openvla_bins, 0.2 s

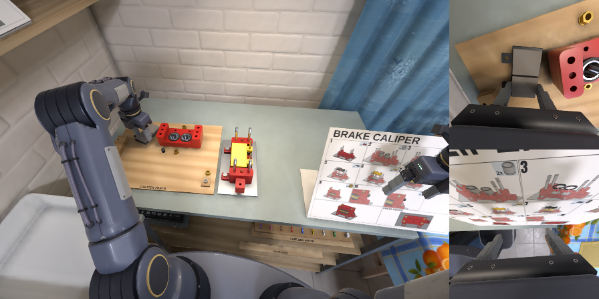R 476 110 514, -5 63 78, 100 9 -1, 94. L -336 -58 820, 0 64 77, 90 34 -29, 50. Base. Head 12 50. Camera 1461, 0 -64 -77

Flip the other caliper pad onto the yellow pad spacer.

97 119 126 136 104 145 167 137 112 98 126 138 120 94 128 128 128 128 128
